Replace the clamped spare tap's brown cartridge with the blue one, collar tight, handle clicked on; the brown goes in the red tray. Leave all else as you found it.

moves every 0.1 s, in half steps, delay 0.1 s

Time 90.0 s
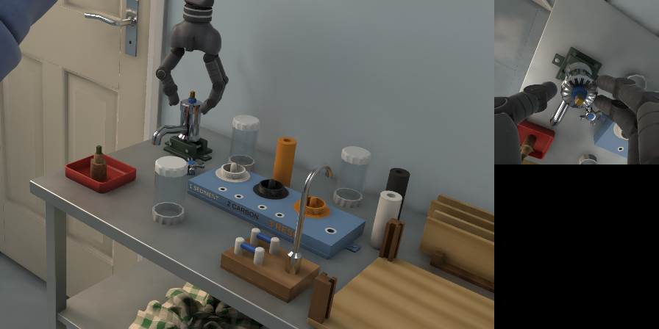C524 R485618593500600500598500478050t500463676i515535678m485535678e478483486

R496498500500504500500t500504500i500496500m500501500
R496498500500506500500t500504500i500501500m500501500
R496498500500508500500t500504500i500501500
R497498499500518500500t500499500i500499500m500499500
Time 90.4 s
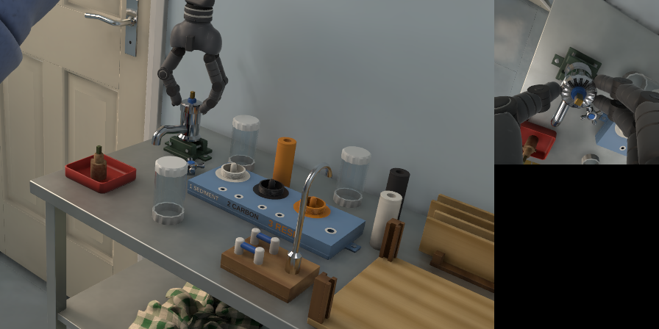C524 R485618593500600500597500475044t500467676i515533678m485535678e479483486

R497498499500554500500t500512496i500488497m500488497
R500498500500588500500t500525491i500477494m500478494
R500496500498604501500t500534485i500471490m500472491
R498496501498608501500i500473491m500474492
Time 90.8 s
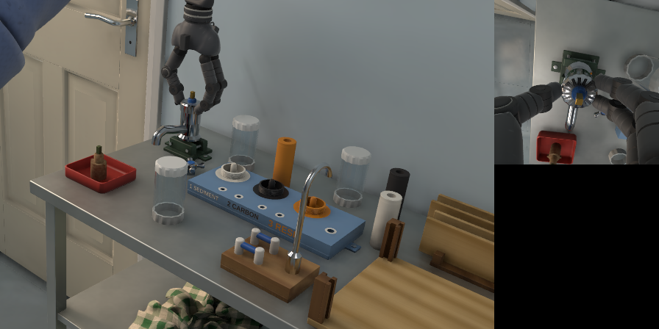C524 R485619593500600500581500441039t500470676i515531678m485532677e484487486

R497496499500608500500t500535485i500472491m500474492
R497496499500606500500t500534485
R497496497500608500500
R497496497500608500500
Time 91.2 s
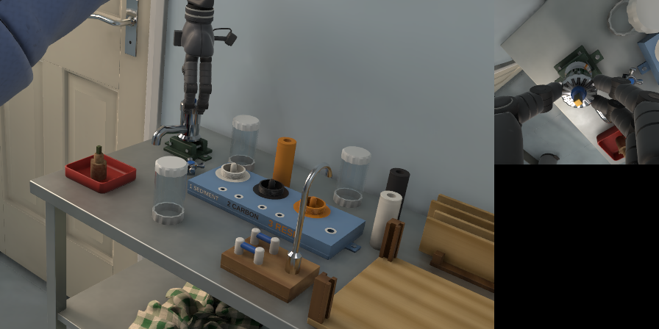C524 R485619593500600500512500401038t500470675i515530678m485531677e493495486

R497498497500604500500
R497498497500602500500e522542510
R497496497500602500500
R495496498500602500500
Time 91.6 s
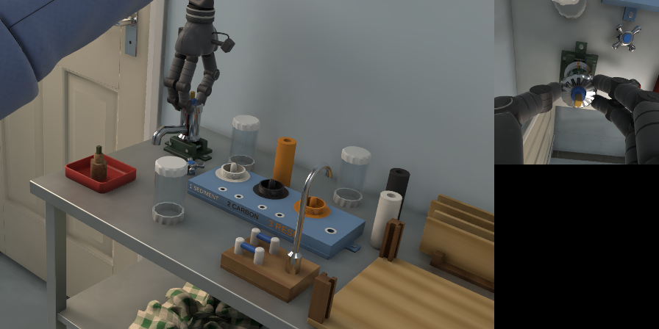C524 R486619593500600500437500422038t500470675i515530678m485531677e499504486

R495498498500602500500e515538509
R495498498500602500500
R495498498500600500500
R495498498500598500500
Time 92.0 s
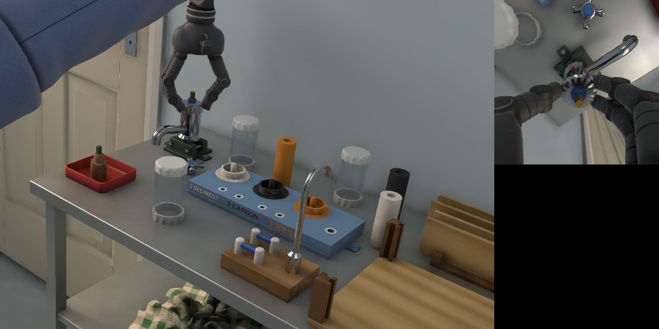C524 R486619592500600500401500489038t500470675i515530678m485531677e504511486

R495498498499598498500e508532507
R495498498499596498500
R494498501500596500500
R496498500500598500500e504530509
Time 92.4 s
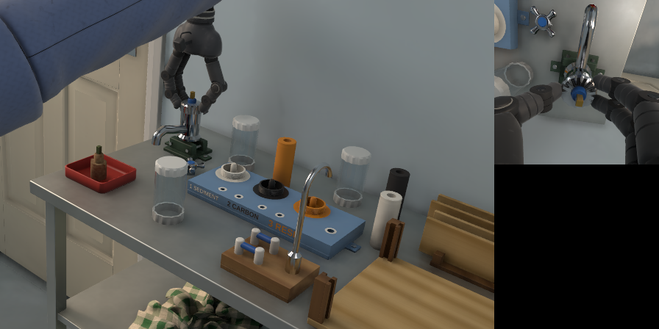C524 R486619592500600500419500558038t500470675i515530678m485531678e507518486

R496498500499596498500
R496498500499594498500e500520509
R496498502500594500500e497510508
R496498502500594500500e494504507
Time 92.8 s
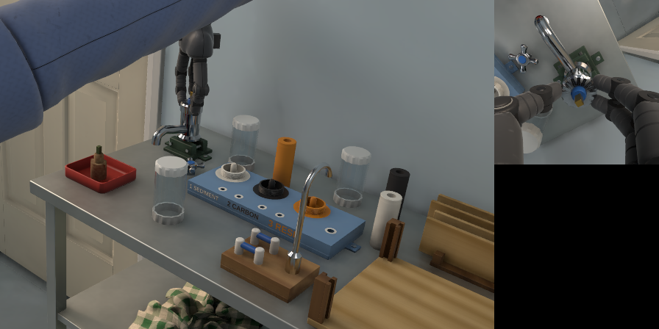C524 R485619592500600500479500598038t500470675i515530678m485531678e509523486

R496496502498594501500e493506508
R498496501498572501500
R498496501500536500500
hold
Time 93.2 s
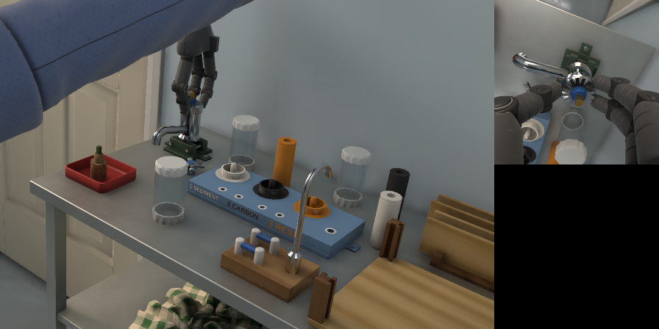C524 R485619592500600500540500591038t500470675i515530678m485531678e509523486

hold
Rt500526490i500479493m500479494e488490508
Rt500509497i500493498m500493498e487482506
Rt500499500i500501500m500501500
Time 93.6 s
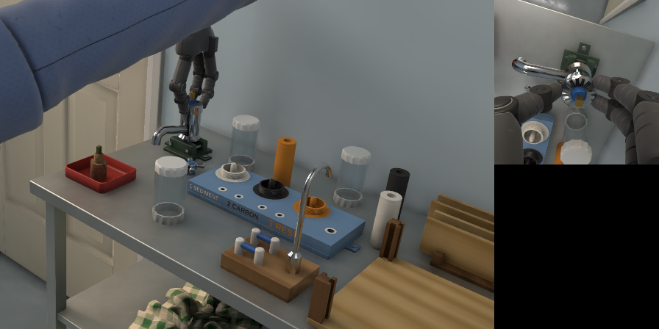C524 R485619592500600501543500590038t500470675i515529678m485531678e509523486

R500494500t500498500i500502500m500502500
R500474500t500498500i500503500m500503500e486478504
R500450500t500497500i500504500m500504500e473444499
R497420499m500502500
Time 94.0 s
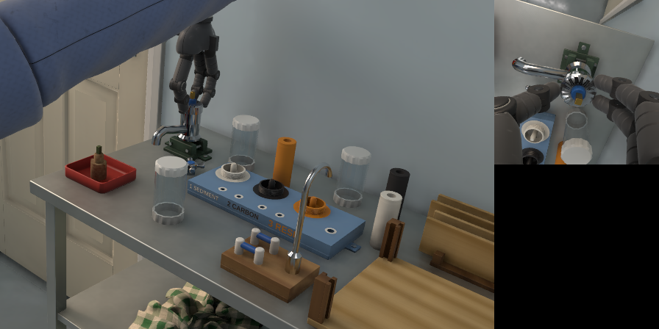C524 R485617592500600500544500590044t500466676i515533678m485534678e508518486

R496408495500496500500t500497500i500503500m500501500
R500430485500482500500
R502462471499462498500t500498501
R504492456499436498500
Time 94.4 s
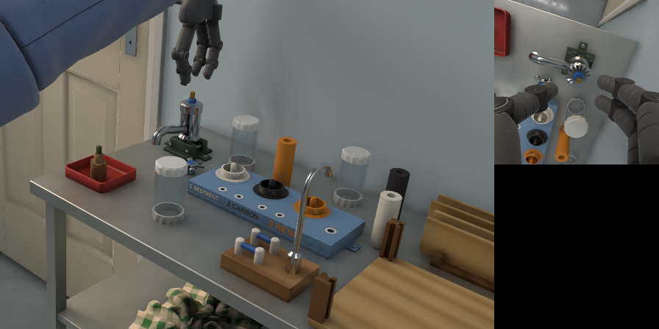C524 R485601591500600501540500592050t500464676i515536678m485536678e504506483

R502512446500414500500e530484460
R503522444498404501500e528484461
R502524451498400501500e522486466
R501526460500400500500e516490473
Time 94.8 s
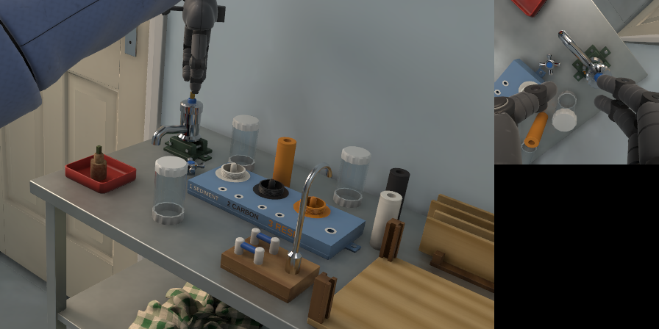C524 R486602580500600500481500598051t500462677i515536678m485536678e510501474

R500528462500400500500e513490476
R499530465500400500500e510490480
R499532470500398500500e509492485
R500536471500398500500e504492489
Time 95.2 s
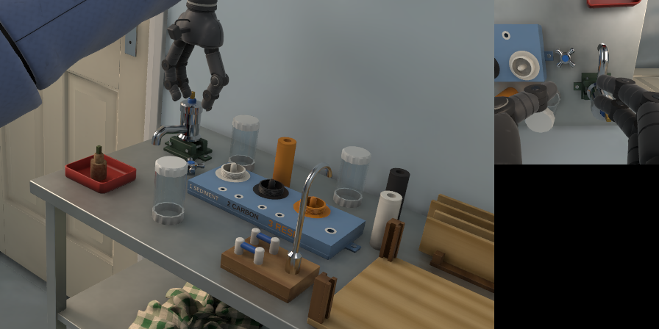C524 R487609572500600500419500558051t500462677i515536678m485536678e513498467

R501540473500400500500e501494493
R499542478500400500500e499496498
R499546483500400500500e496498502
R498554486500402500500e495502509
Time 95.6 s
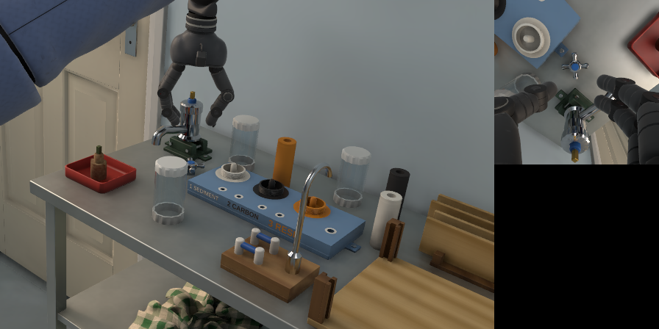C524 R488618566500600500401500485051t500462677i515536678m485536678e513495465

R499558487502408499500e499512512
R498550492502430499500e516534510
R498540496500454500500e520544510
R499522498500478500500
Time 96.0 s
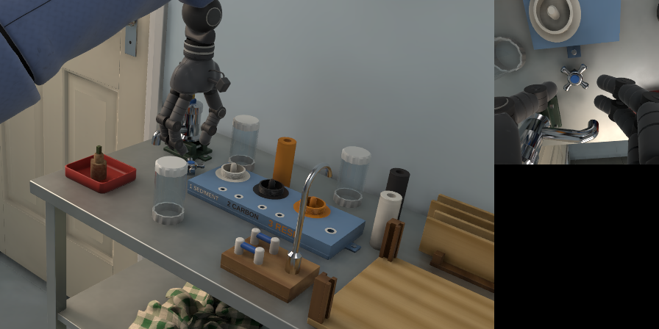C524 R488631563500600500431500428051t500462677i515536678m485536678e514497466

hold
hold
R497494499500500500500
R498496501
